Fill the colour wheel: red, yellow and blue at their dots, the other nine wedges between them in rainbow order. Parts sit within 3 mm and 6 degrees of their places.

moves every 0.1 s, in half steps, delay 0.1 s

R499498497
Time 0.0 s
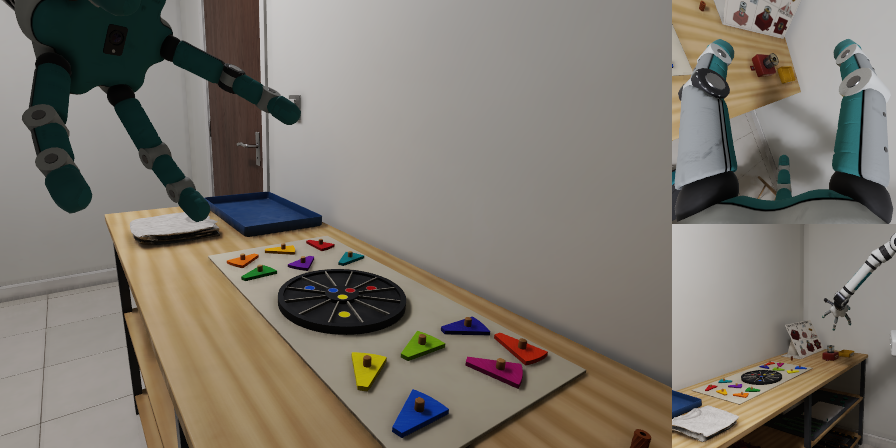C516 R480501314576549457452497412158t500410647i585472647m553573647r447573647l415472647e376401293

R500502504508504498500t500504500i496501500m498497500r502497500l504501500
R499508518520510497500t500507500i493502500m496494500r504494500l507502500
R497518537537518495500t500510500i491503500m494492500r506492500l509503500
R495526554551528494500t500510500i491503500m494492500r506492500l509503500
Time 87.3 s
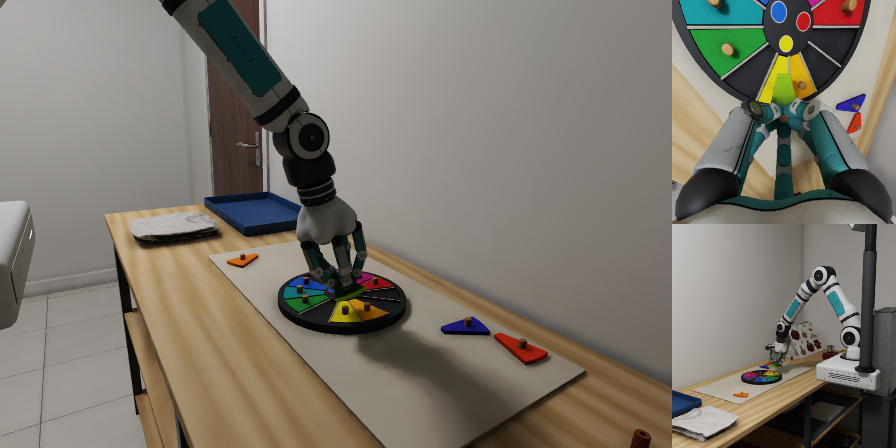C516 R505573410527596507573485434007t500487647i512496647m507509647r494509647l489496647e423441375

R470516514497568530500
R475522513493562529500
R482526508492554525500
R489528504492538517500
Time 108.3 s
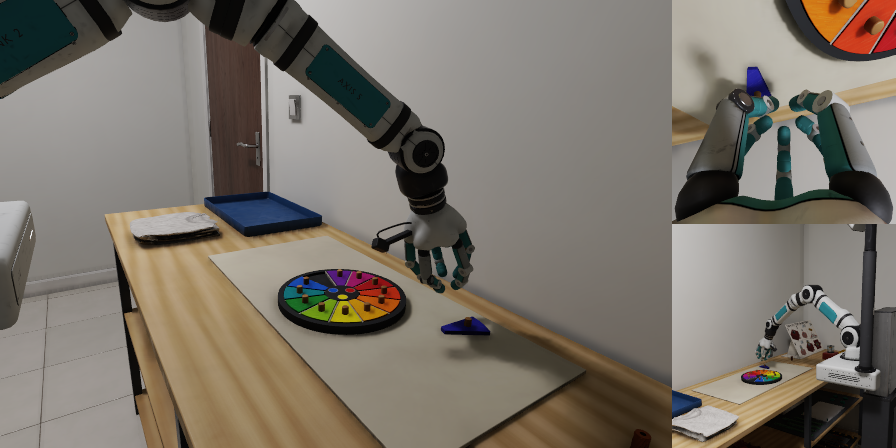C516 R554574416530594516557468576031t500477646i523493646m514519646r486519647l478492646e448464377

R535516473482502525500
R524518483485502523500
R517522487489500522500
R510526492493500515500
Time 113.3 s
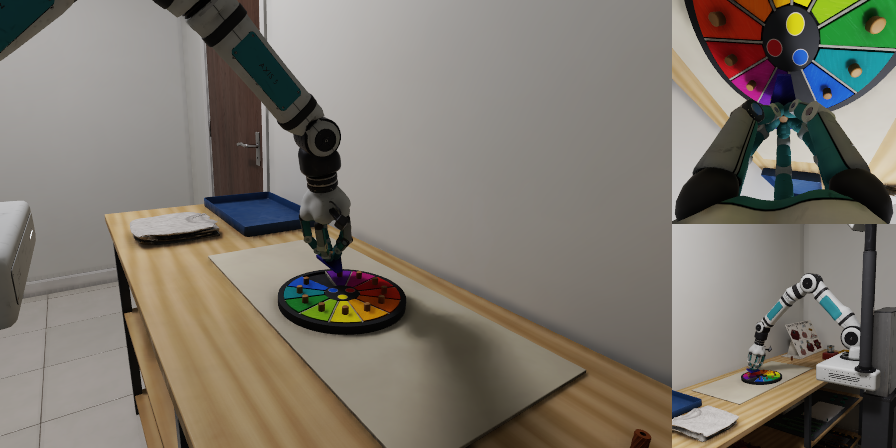C516 R499575450509597521415496553007t500487647i511496647m506509647r493509647l488496647e428450389

R478526514483470519500l506502497
R488528508491482512500
R493526503497492505500
R497514497500498502500
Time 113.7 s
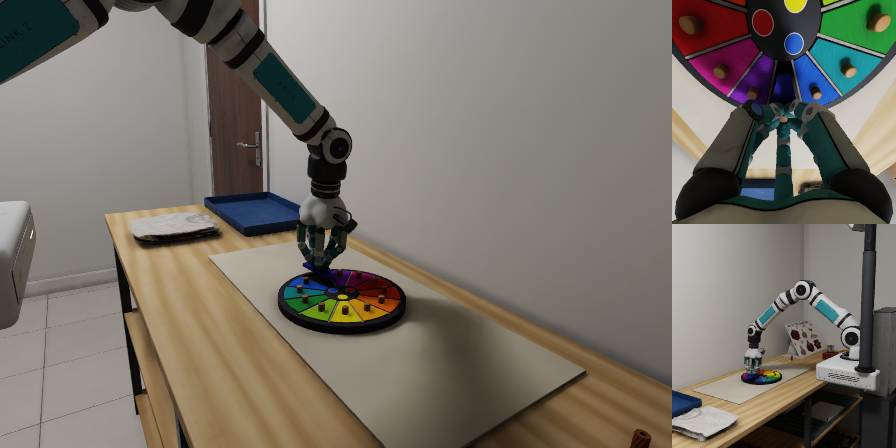C516 R494582454493599510407490536007t500487647i511496647m506509647r493509647l488496647e433458396

R498502498
hold
R500498498
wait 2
R501498496
R501498494
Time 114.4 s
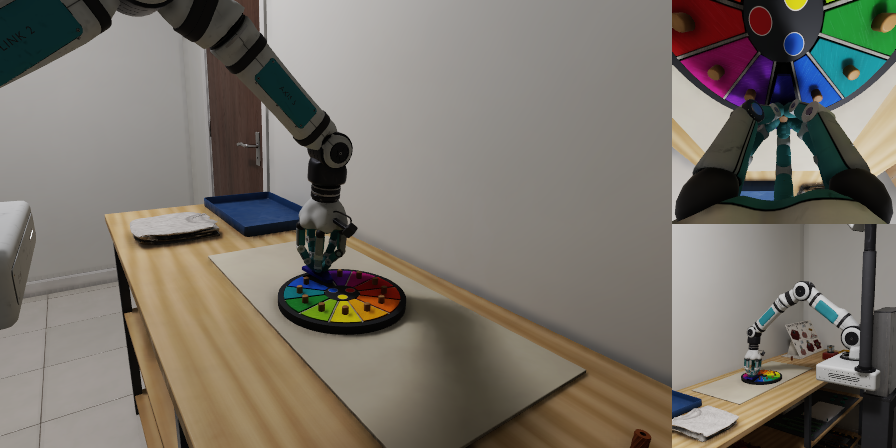C516 R494583454493599510407490536007t500487647i511496647m506509647r493509647l488496647e434460397

R501498496
hold
hold
R498498498500498500500
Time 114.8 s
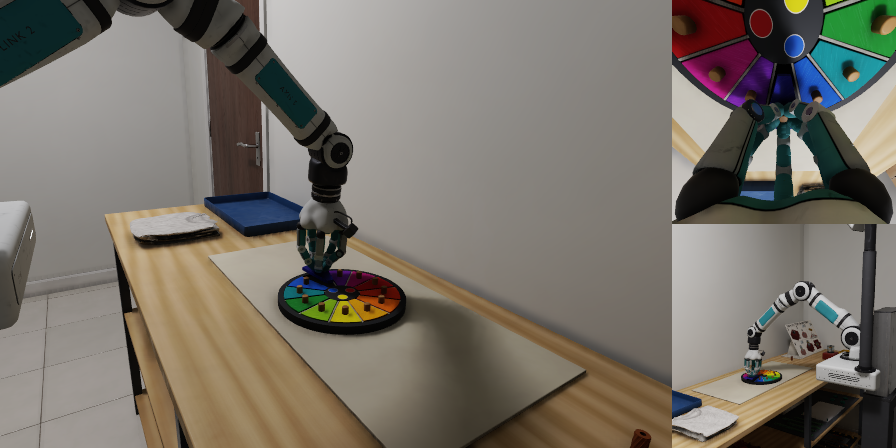C516 R495583453493599510407490536007t500487647i511496647m506509647r493509647l488496647e434460397

R499506496502496500500
R501512494504496501500t499507496m495492495
R505510489
R505504485500498500500
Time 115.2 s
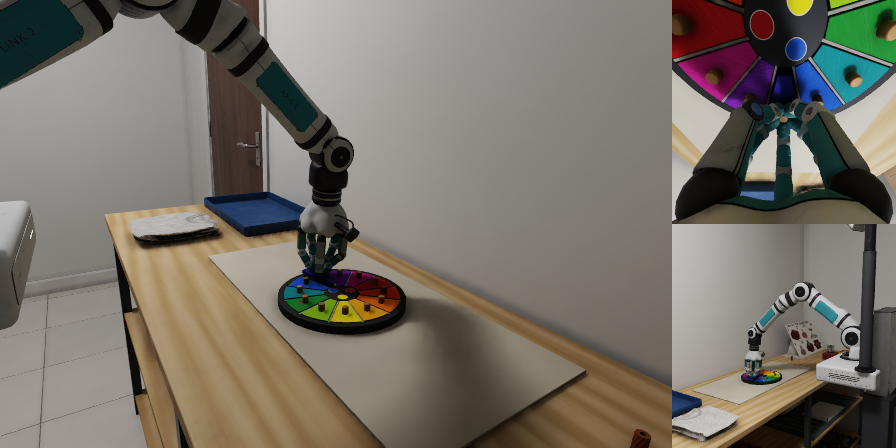C516 R495585453492599511406489533007t500487647i511496647m506509647r493509647l488496647e435460397

R502504492493500496500
R498506500488500491500
R497504503490500492500
R498500500
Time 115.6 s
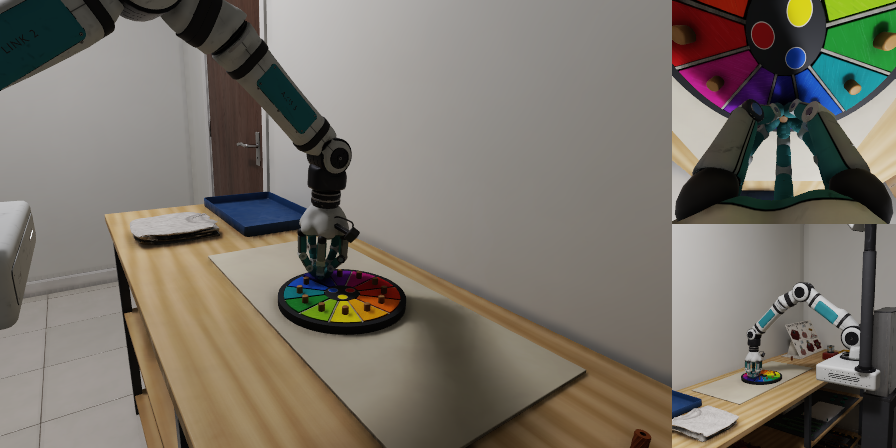C516 R495586452496600506406494533007t500487647i511496647m506509647r493509647l488496647e435461398

hold
hold
Rt499506497i493502496m496494496r505494496l504502497
R498500498t500502499i497501499m499498499r502498499l502501499
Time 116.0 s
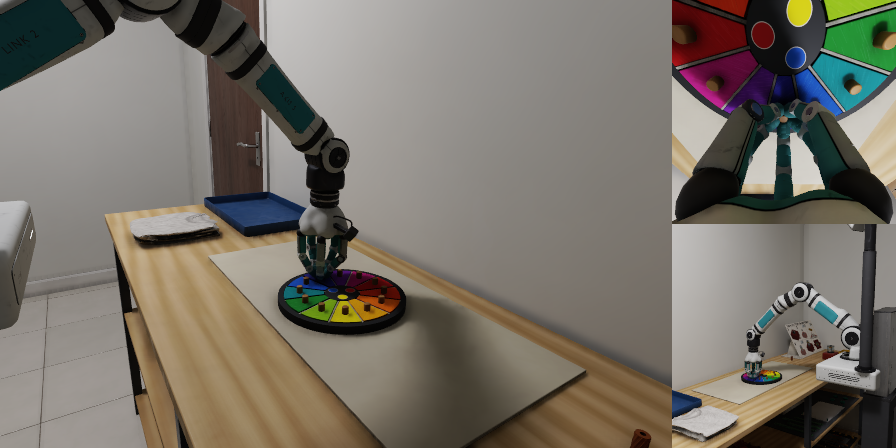C516 R495587452497600505406495534007t500487647i511496647m506509647r493509647l488496647e435461398

Rt500499500i501500500m500501500r500501500l499500500
hold
Rt500499500m500500499r500500499l499500500
Rt500499500i501500500m501501500r499501500l499500500
Rt500497500i503499500m502502500r498502500l497499500
R501492496t500498500i502499500m501501500r499501500l499499500
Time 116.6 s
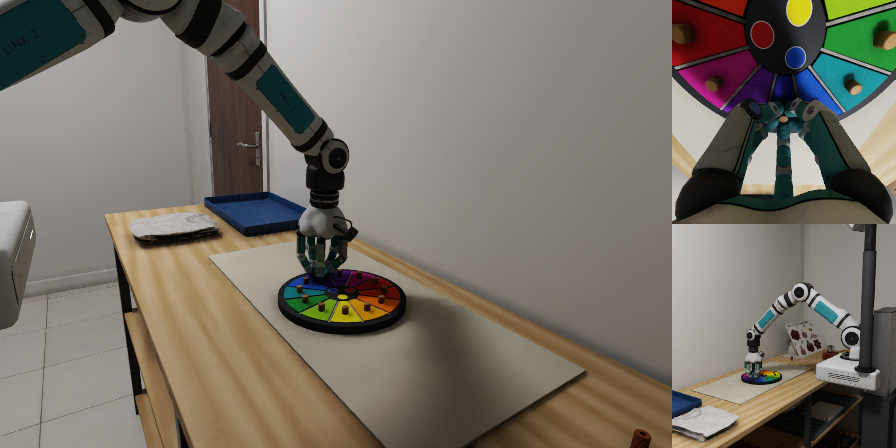C516 R495587452497600505406495534011t500485647i513496647m507511647r492511647l486495647e435461399

R501470496t500496500i506498500m503504500r497504500l496498500
R500446490503500497500t500494499i507498499m505506499r496506499l493498499
R504430474509500486500t500491499i509497499m506508499r495508499l491497499
R509426453515500477500t500490500i510497500m507509500r494509500l489497500
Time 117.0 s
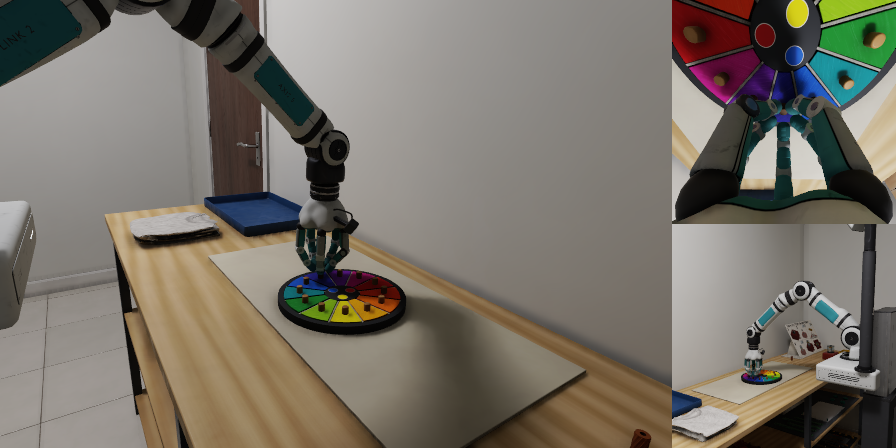C516 R495581451498600505406496534020t500481647i517494647m510514647r489514647l482494647e433458397

R513432433517502471500t500489500i511497500m507510500r493510500l489497500
R517444418515502469500t500489500i511497500m507510500r493510500l489497500
R522454402511502468500t500489500i511496500m507510500r493510500l489496500
R525460391509502469500t500489500i511496500m507510500r493510500l488496500
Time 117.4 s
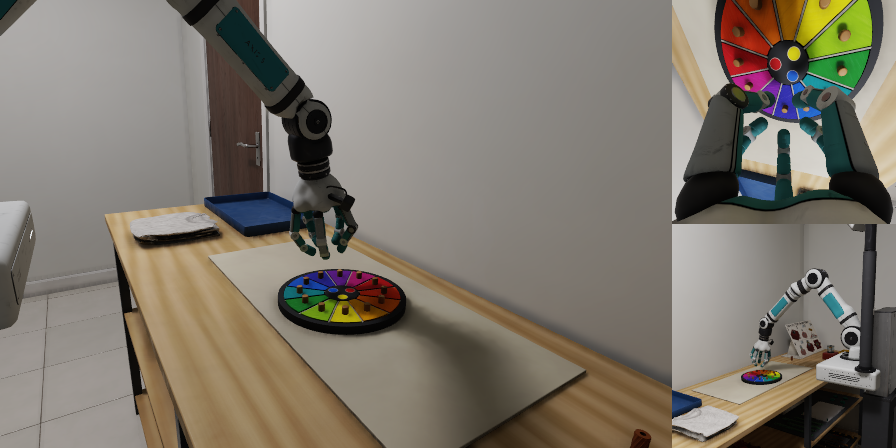C516 R499567438518597517407512535047t500467647i529491646m518525646r481525646l470490646e422442383

R526464385504502472500t500489500i511496500m507509500r493510500l488496500
R529466381499502477500t500490500i511497500m506509500r494509500l490497500
R529468381494502480500t500494500
R529470379491504484500i504499500
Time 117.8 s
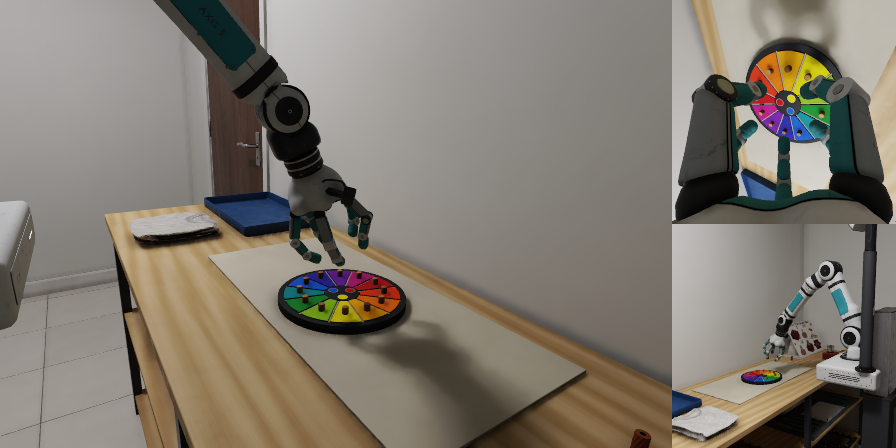C516 R505559414538590520412529537075t500453647i543486647m526536646r473537646l456486646e412434370

R529474379490504488500m501501500
R531476382488504491500
R528478396489504493500
R521482417491504496500
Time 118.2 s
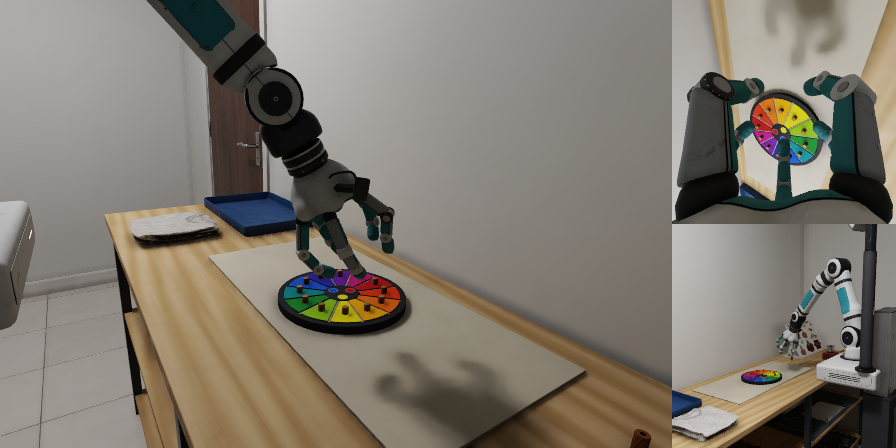C516 R511553389547587513416540536082t500451647i546485646m528539646r471540646l453485646e407431362

R514488440492502498500
R509494461494502499500
R504496480
hold
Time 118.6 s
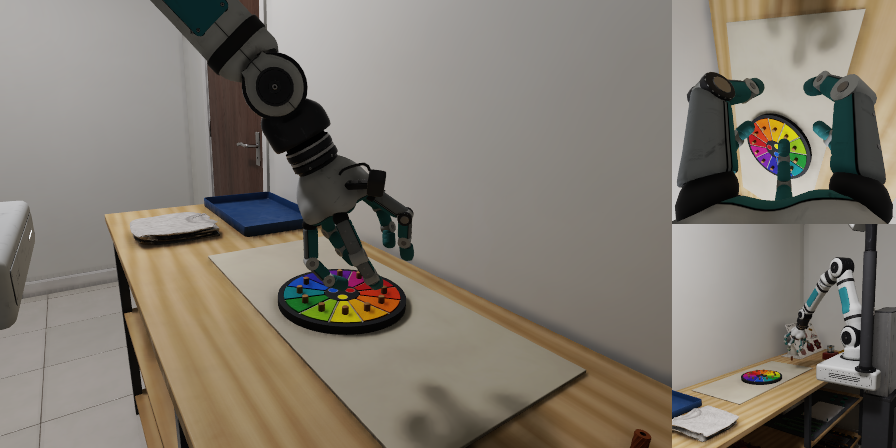C516 R515550375549587508417544535082t500451647i546485646m528539646r471540646l453485646e407431359

hold
hold
hold
hold
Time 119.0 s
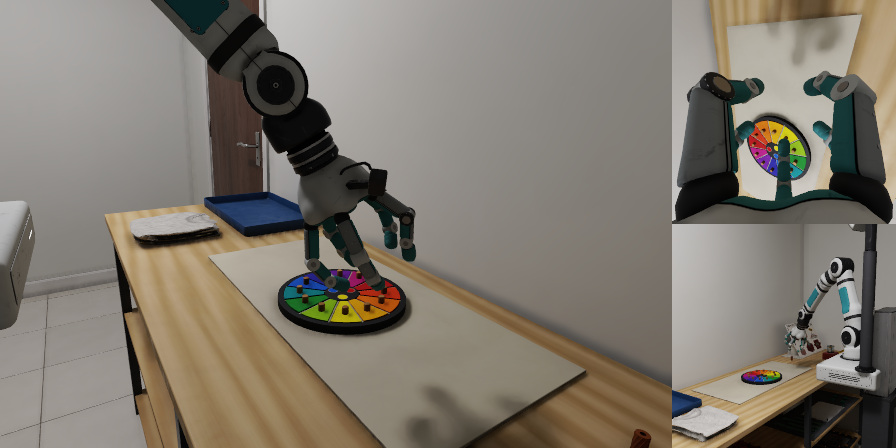C516 R515550374549587507418544535082t500451647i546485646m528539646r471540646l453485646e407431358

R498500502
hold
hold
hold
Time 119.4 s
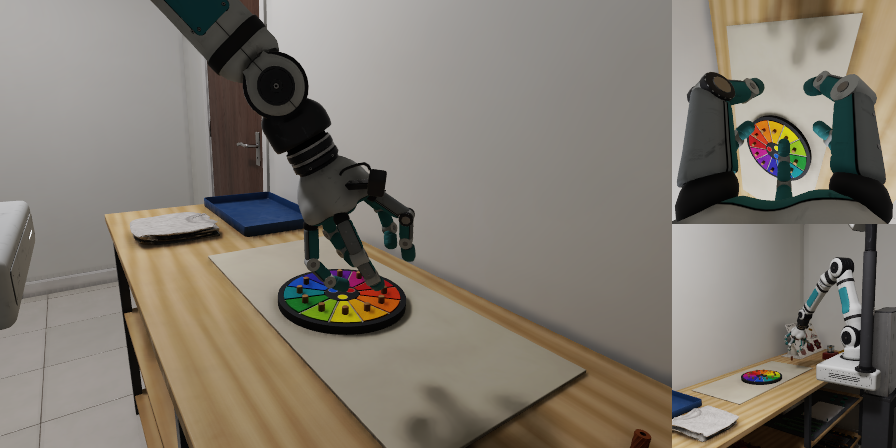C516 R515551375549587507418544536082t500451647i546485646m528539646r471540646l453485646e407431359

hold
hold
hold
hold
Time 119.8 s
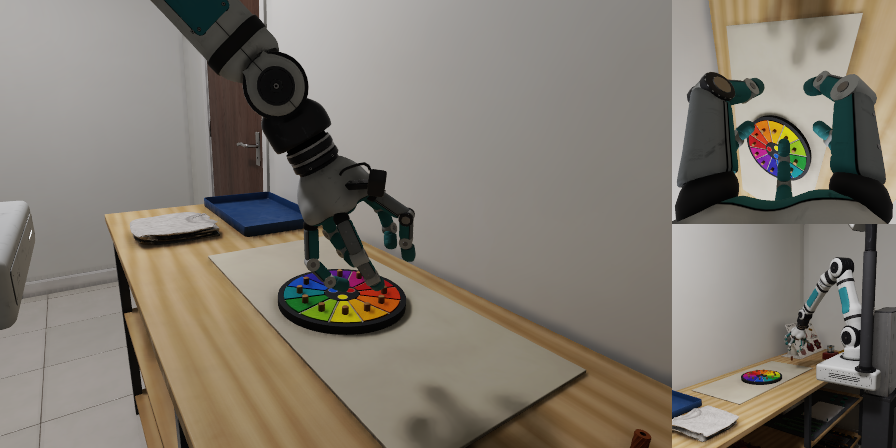C516 R515551375549587507418544536082t500451647i546485646m528539646r471540646l453485646e407431359

hold
hold
hold
hold
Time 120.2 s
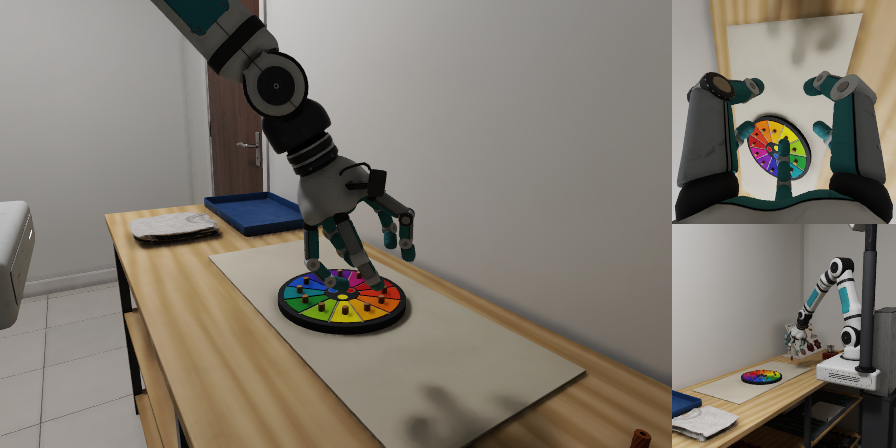C516 R515551375549587507418544536082t500451647i546485646m528539646r471540646l453485646e407431359

done
